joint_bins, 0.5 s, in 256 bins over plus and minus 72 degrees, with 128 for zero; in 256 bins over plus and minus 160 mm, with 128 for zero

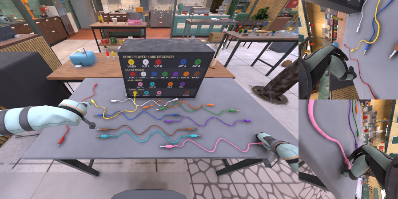R joints 70 109 -114 115 3 -43 100, 375 -580 2, 6 -52 -85, 100 4 5, 3, tips 15 27 90, 16 49 92, 5 37 56. L joints 69 83 -69 133 68 -108 96, 475 334 117, 6 53 -84, -100 3 -5, 14, tips 14 -21 90, 14 -58 91, 5 -36 63. Torso joints 202. Base. Head 0 35. Camera 172 -1 525, 71 0 -71, 0 -100 0

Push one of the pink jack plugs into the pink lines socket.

141 142 132 139 149 134 95 0 129 138 121 130 119 121 128 128 126 128 128 128 128 128 128 128 42 128 128 128 128 128 128 128 128 128 128 128 128 128 128 128
